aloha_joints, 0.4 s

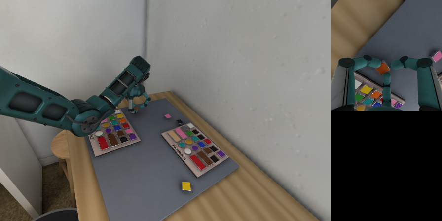R joints -24 34 85 35 -103 105, 526 252 29, 18 -3 -98, 31 -95 9, 28, tips 0 -24 136, 17 10 134, -21 12 136. Torso joints 594. Base. Camera 283 -324 476, 47 66 -58, 86 -50 12
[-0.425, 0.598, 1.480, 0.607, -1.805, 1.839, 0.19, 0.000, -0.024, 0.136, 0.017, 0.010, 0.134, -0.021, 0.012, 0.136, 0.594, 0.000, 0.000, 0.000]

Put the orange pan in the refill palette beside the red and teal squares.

[-0.382, 0.614, 1.513, 0.585, -1.805, 1.931, 0.09, 0.000, -0.021, 0.135, 0.017, 0.009, 0.134, -0.018, 0.010, 0.135, 0.594, 0.000, 0.000, 0.000]
